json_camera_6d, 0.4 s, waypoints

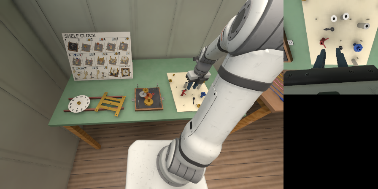R 308 -45 699, -1 60 80, 99 -12 9, 27. Camera 625, 0 -60 -80
{"arm": {"position": [0.308, -0.045, 0.699], "rotation": [-0.148, -0.792, 0.592, 0.989, -0.116, 0.093], "gripper": 0.027}}

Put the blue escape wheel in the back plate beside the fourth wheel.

{"arm": {"position": [0.401, -0.034, 0.706], "rotation": [-0.157, -0.785, 0.599, 0.988, -0.127, 0.093], "gripper": 0.027}}
